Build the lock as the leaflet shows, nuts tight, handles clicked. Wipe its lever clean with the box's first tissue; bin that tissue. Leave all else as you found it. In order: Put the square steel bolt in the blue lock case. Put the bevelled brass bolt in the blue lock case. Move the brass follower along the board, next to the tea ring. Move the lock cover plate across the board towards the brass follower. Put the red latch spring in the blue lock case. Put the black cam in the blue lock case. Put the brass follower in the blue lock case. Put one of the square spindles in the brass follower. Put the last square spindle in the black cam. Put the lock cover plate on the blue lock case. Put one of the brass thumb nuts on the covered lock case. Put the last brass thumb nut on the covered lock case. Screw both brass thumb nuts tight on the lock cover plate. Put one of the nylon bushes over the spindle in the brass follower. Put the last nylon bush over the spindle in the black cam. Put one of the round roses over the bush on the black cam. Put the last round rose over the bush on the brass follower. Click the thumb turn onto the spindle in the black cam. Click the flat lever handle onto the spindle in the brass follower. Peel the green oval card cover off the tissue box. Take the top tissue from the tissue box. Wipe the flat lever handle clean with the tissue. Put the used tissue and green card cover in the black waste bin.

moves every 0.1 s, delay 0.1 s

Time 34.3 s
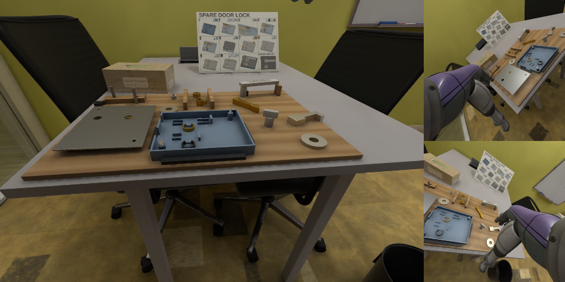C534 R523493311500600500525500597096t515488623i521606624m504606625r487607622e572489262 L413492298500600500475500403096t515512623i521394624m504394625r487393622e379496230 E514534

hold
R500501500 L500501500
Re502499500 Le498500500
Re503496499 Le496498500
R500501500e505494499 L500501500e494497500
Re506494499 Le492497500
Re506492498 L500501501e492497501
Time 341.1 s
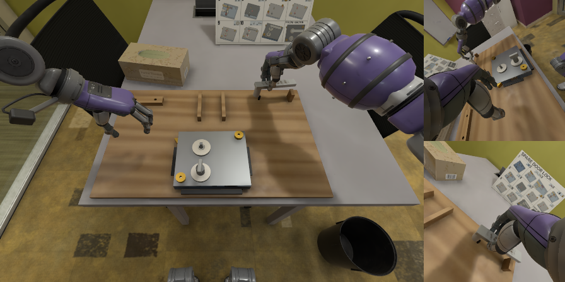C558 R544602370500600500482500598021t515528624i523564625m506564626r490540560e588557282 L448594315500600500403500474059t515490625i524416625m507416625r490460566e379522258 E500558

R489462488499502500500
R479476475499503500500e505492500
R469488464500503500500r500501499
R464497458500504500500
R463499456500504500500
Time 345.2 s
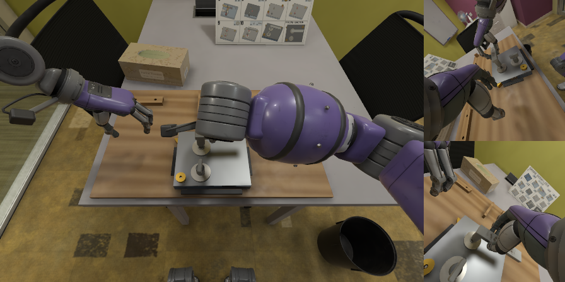C558 R498597316503600500495500600021t515528624i523564625m506563626r490543556e571566286 L448594315500600500403500474059t515490625i524416625m507416625r490460566e379522258 E500558

Rt500524492i499489497m499486493
hold
hold
R500501500t501528490i498488496m499484493
R500504500
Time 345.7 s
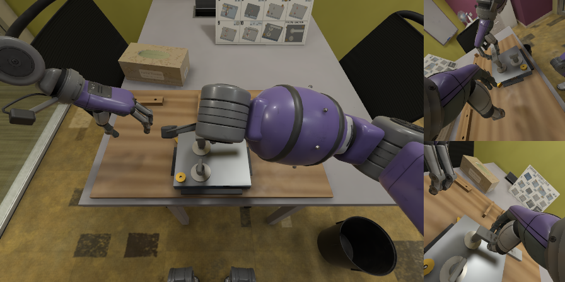C558 R498598316503600500495500600021t514528624i524563625m506563625r490543556e571567286 L448594315500600500403500474059t515490625i524416625m507416625r490460566e379522258 E500558

R500507500500501500500t502529489
R500508500m500484492
R500507499500501500500
R500505500
hold
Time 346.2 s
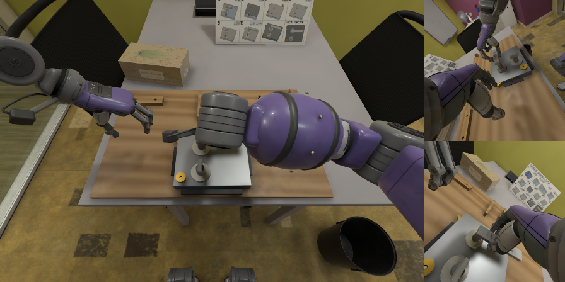C558 R498601315503600500497500600020t514528624i523563625m506563625r490543556e571569284 L448594315500600500403500474059t515490625i524416625m507416625r490460566e379522258 E500558

R500501499500500500500
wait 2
Rt502522493i499491497m499487495
Rt500507498i500497499m500496498
Rt500499500i500501500m500501500
Rt500499500i500501500
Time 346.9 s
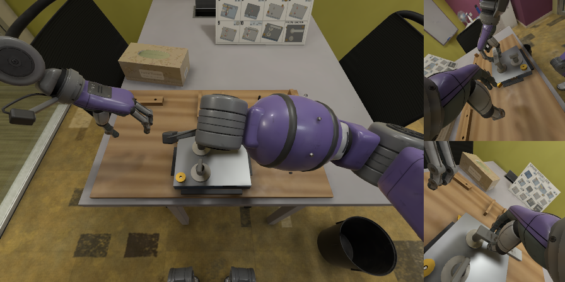C558 R498602315503600500497500600022t514528624i524564625m506564625r490543556e571569284 L448594315500600500403500474059t515490625i524416625m507416625r490460566e379522258 E500558

Rt500498500i500501500m500501500
R500501500t500498500i500502500m500502500
Rt500495500i500506500m500506500r500499502
Rt501495500i500507500m500506500r500499505
Rt501497500i500504500r500499505
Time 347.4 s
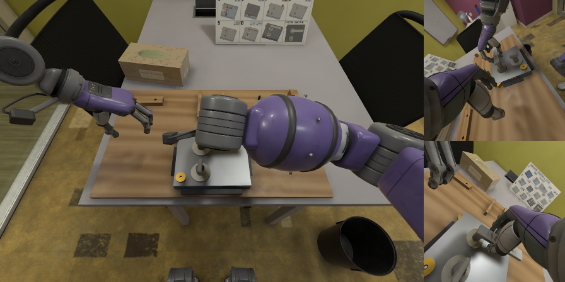C558 R498602315503600500497500600032t514523624i524570625m506570626r490542557e571569284 L448594315500600500403500474059t515490625i524416625m507416625r490460566e379522258 E500558

Rr500499506
Rr500499505
R497497500r500499504
R492495500500501501500
R487492500500501502500
